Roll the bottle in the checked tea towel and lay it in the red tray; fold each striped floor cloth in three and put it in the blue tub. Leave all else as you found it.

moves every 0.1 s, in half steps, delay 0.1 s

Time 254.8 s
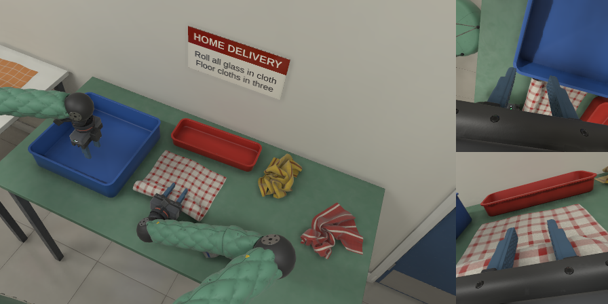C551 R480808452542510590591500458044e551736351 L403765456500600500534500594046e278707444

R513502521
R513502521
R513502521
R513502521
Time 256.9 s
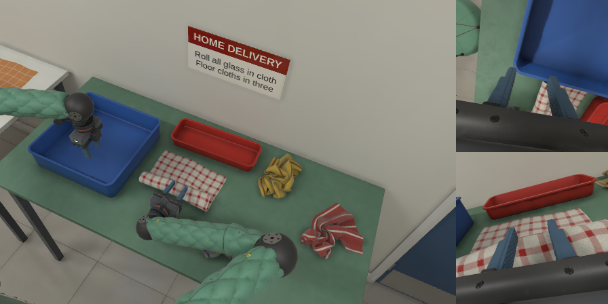C551 R479804451542511590591500458044e552734350 L403765456500600500534500594046e278707444

R499514492
R501506497
hold
hold
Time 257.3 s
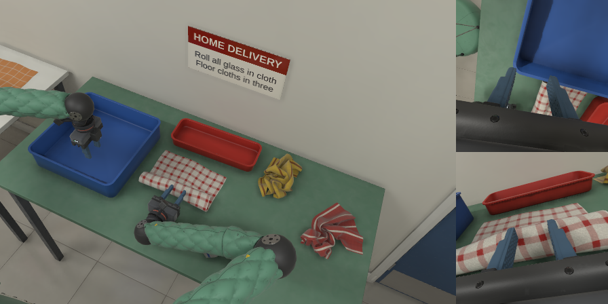C551 R478807449542511590591500458044e551736351 L403765456500600500534500594046e278707444

hold
hold
hold
hold
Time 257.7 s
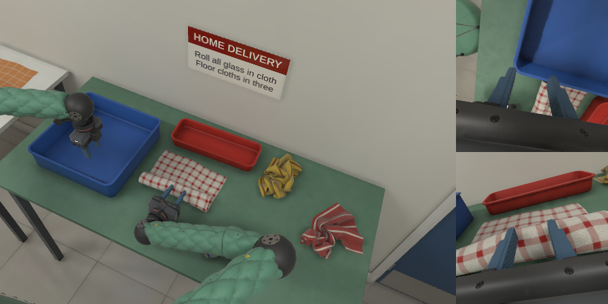C551 R478807449542511590591500458044e551736351 L403765456500600500534500594046e278707444

hold
hold
R501492497
R502488499
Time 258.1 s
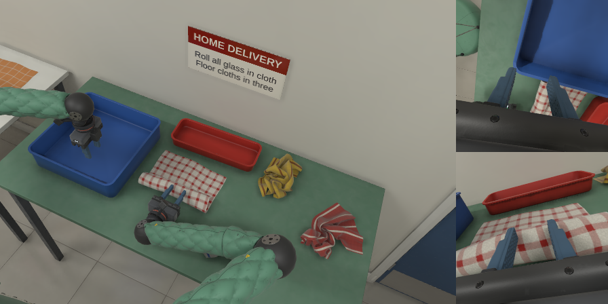C551 R478807449542511590591500458044e551736351 L403765456500600500534500594046e278707444

R504490505
R506492510
R508496516
R509498518
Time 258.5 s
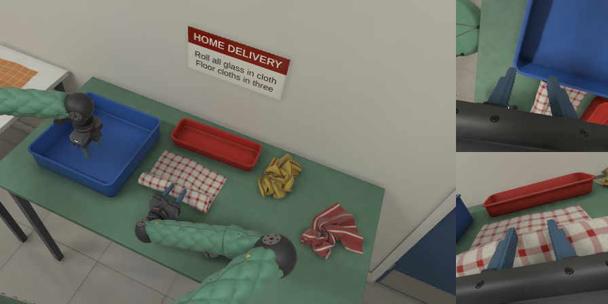C551 R479806451542511590591500458044e551735351 L403765456500600500534500594046e278707444

R506502510
R503504503
R502504499
R501504497
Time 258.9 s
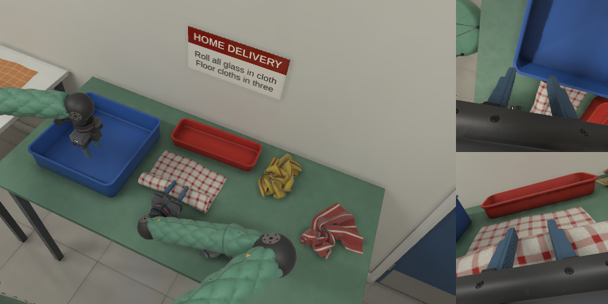C551 R480806453542511590591500458044e551735351 L403765456500600500534500594046e278707444

R503502501
R505500507
R508500514
R511500522e490498513
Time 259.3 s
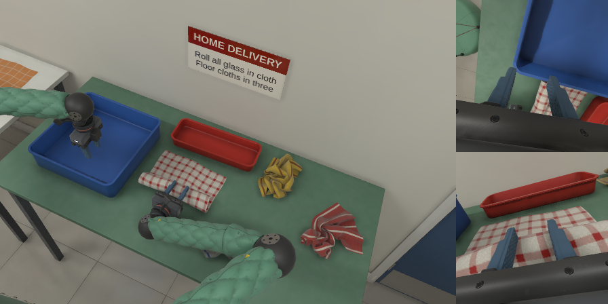C551 R480807455542510590591500458044e551736351 L403765456500600500534500594046e278707444

R515500526
R515500526
R514500525
R514500525
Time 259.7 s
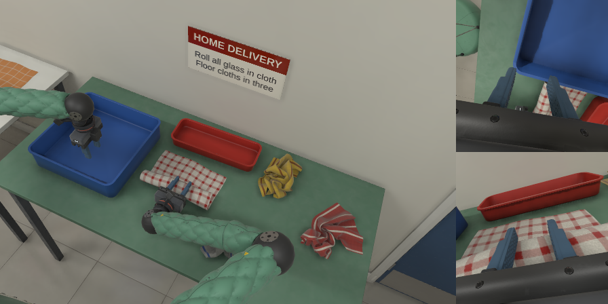C551 R483807460542510590591500458044e550735352 L403765456500600500534500594046e278707444

R514502525
R516502524
R515502526
R515502526e488502513
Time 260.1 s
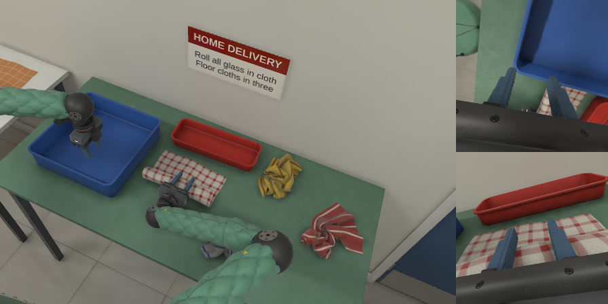C551 R486808466542510590591500458044e549735353 L403765456500600500534500594046e278707444

R514502525e485502517
R514502525
R514502525
R516502524
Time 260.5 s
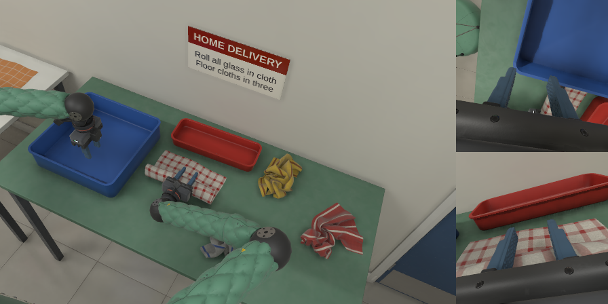C551 R488808472542511590591500458044e548734355 L403765456500600500534500594046e278707444

R511502517
R508502510
hold
hold
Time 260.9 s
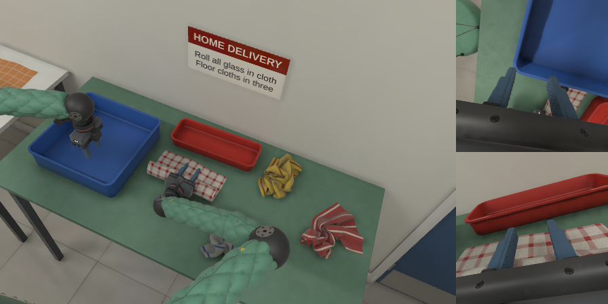C551 R491808477542511590591500458044e547734356 L403765456500600500534500594046e278707444

hold
hold
R503492497
R502484495
R500478494
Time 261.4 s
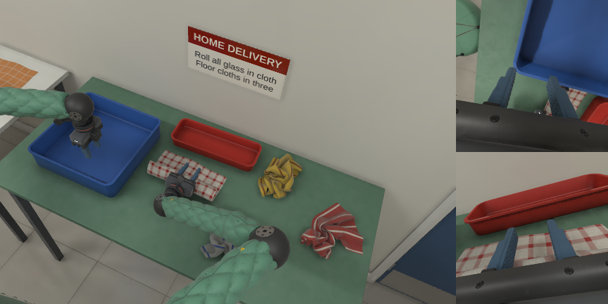C551 R491808477542511590591500458044e547734356 L403765456500600500534500594046e278707444

R496478489
R488484470e497496503
R479490452
R478494449
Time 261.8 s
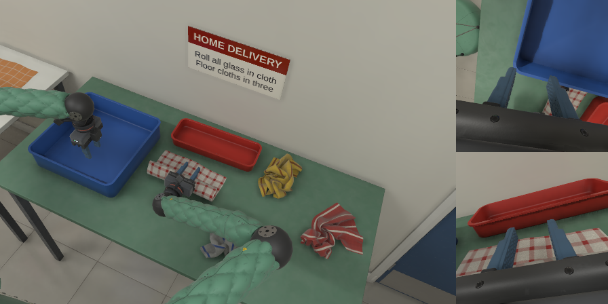C551 R490805474542511590591500458044e548731355 L403765456500600500534500594046e278707444

R480500454
R486506469
R493514483
R498512494
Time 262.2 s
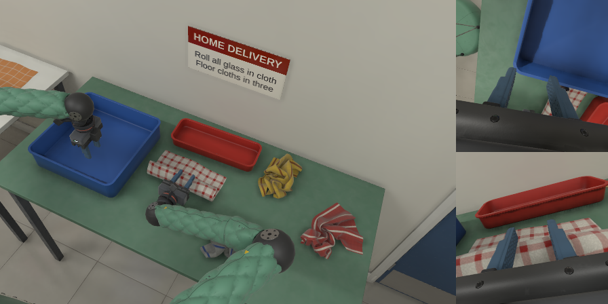C551 R485805465542511590591500458044e550733353 L403765456500600500534500594046e278707444

hold
R501500497
hold
hold
hold
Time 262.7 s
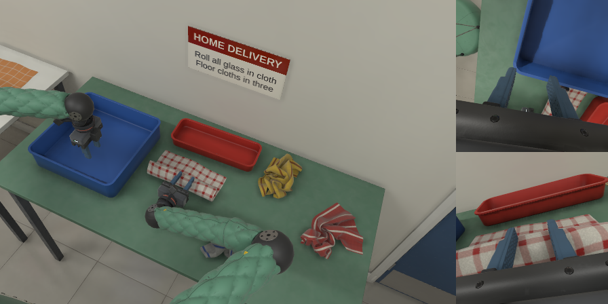C551 R485807465542510590591500458044e549734353 L403765456500600500534500594046e278707444

R503500501
R505500507
R508502516e490500513
R511502523
R515502526
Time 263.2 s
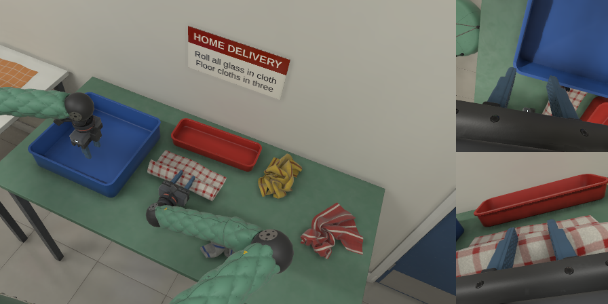C551 R486807467542510590591500458044e549734354 L403765456500600500534500594046e278707444

R515502526
R515502526
R515502526
R515502526
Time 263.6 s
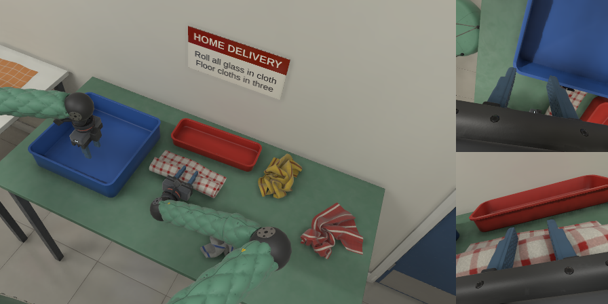C551 R489807473542510590591500458044e548734355 L403765456500600500534500594046e278707444

R515504526e486506514
R517504526e486506514
R514502525e486506514
R514502525e486506514
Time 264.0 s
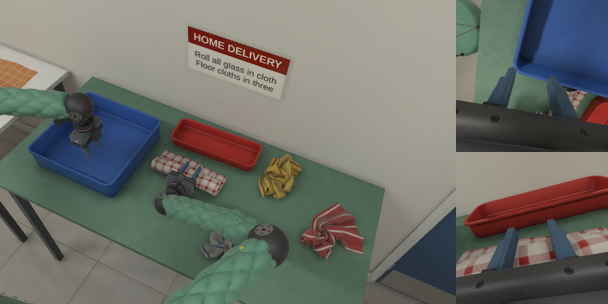C551 R492808480542510590591500458044e546733357 L403765456500600500534500594046e278707444

R515502526 L501496497
R515502526
R514502525
R511502517
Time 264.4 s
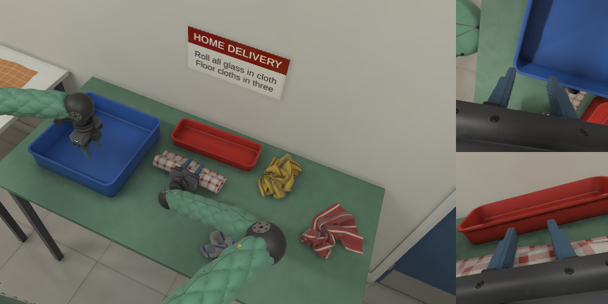C551 R494808486542511590591500458044e545733359 L403765456500600500534500594046e278707444

R508502510
hold
R504500499
hold
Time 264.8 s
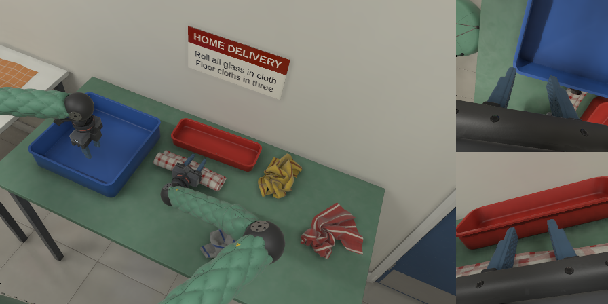C551 R496808489542511590591500458044e544734359 L403765456500600500534500594046e278707444

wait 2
R500492496
R500484496
R500478496
R498476490
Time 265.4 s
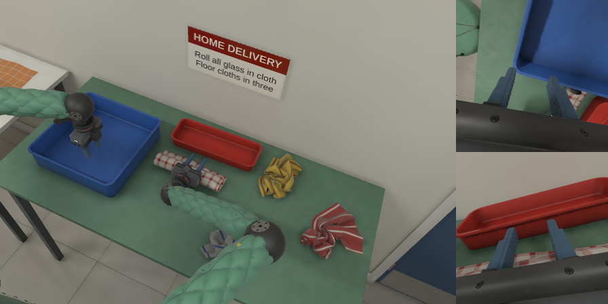C551 R496807489542511590591500458044e544733359 L403765456500600500534500594046e278707444

R490482469e500498500
R481490452e503500497
R479496448e504508494
R482500453e501510497
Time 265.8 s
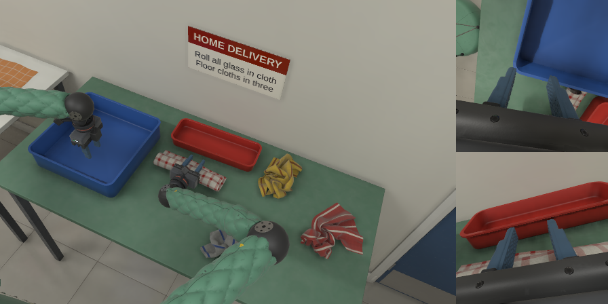C551 R494804483542511590591500458044e546731357 L403765456500600500534500594046e278707444

R488508470
R494514485
R500512494
R501506497
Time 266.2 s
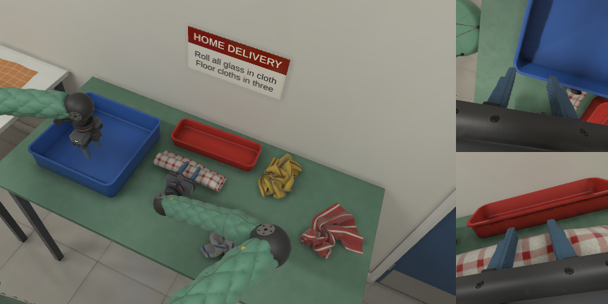C551 R491806477542511590591500458044e547732356 L403765456500600500534500594046e278707444

R503500501
R504498505
R508500514
R511500522
